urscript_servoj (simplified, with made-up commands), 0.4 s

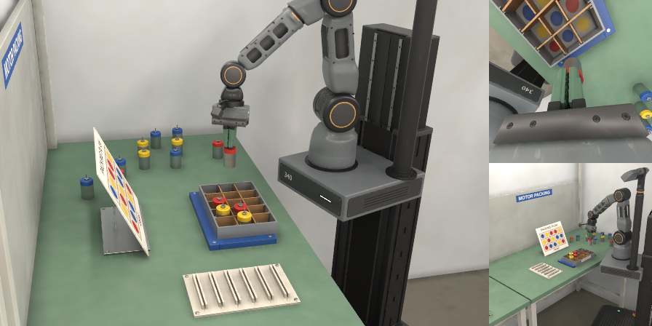R joints 22 0 134 13 44 -78, 363 -93 174, 11 12 -99, 73 -69 0, 2. Torso joints 487. Base. Camera 1177 1202 770, -51 -76 -40, -84 54 3
servoj([0.3904, -0.0057, 2.3334, 0.2245, 0.7687, -1.3637])
rq_move(248)
set_torso([0.487])
set_base([0.000, 0.000, 0.0000])

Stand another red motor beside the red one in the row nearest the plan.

servoj([0.1615, 0.1740, 2.1729, 0.1855, 0.6770, -0.8923])
rq_move(254)
set_base([0.000, 0.000, -0.0002])
